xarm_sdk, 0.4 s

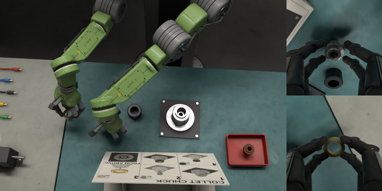R 516 -314 968, 33 -9 -94, -32 -95 -3, 22, tips 19 -19 146, 18 19 146, -18 18 146, -18 -19 146. L 525 -146 905, 0 0 -100, -60 -80 0, 36, tips 18 26 147, 18 -26 147, -18 -26 147, -18 26 147. Base. Camera 858 82 2175, -36 -10 -93, -19 98 -3
right.set_servo_cartesian([516.2, -313.7, 968.3, -178.5, -19.8, -19.2])
right.set_gripper_position(151)
right.move_thumb(18.7, -19.2, 145.8)
right.move_index(18.4, 19.2, 146.1)
right.move_middle(-18.4, 18.4, 145.8)
right.move_ring(-18.4, -18.6, 145.7)
left.set_servo_cartesian([525.3, -145.8, 904.8, 180.0, 0.3, -36.6])
left.set_gripper_position(245)
left.move_thumb(18.1, 26.1, 146.9)
left.move_index(18.4, -26.2, 146.9)
left.move_middle(-18.4, -25.9, 146.8)
left.move_ring(-18.4, 26.4, 146.7)
base.move(0.0, 0.0, 0.0)

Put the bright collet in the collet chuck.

right.set_servo_cartesian([516.1, -313.7, 968.6, -178.5, -19.8, -19.2])
right.set_gripper_position(53)
right.move_thumb(17.9, -6.6, 141.0)
right.move_index(20.4, 0.2, 139.1)
right.move_middle(-16.4, 0.4, 138.8)
right.move_ring(-16.4, -0.6, 138.9)
left.set_servo_cartesian([525.2, -145.6, 905.1, 180.0, 0.3, -36.6])
left.set_gripper_position(182)
left.move_thumb(18.1, 20.1, 146.9)
left.move_index(18.4, -20.2, 146.9)
left.move_middle(-18.4, -20.9, 146.8)
left.move_ring(-18.4, 21.4, 146.7)
base.move(-0.2, 0.0, 0.0)
